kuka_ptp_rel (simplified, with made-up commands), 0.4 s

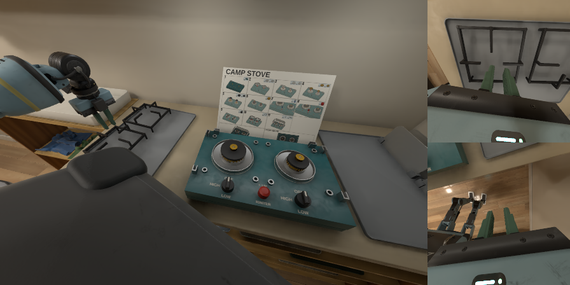R joints 118 70 -68 125 -73 110 35, 366 -328 221, -1 1 -100, 39 -92 -1, 23. L joints 116 107 -87 101 -89 97 -91, 288 637 118, 0 -1 -100, 100 8 0, 20. Torso joints 438. Base. Head 35 46. Camera 162 46 471, 57 40 -72, 57 -82 0

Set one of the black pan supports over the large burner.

L: PTP_REL {A1 -1.32, A2 3.03, A3 -0.67, A4 -3.03, A5 -0.18, A6 -1.87, A7 3.80}
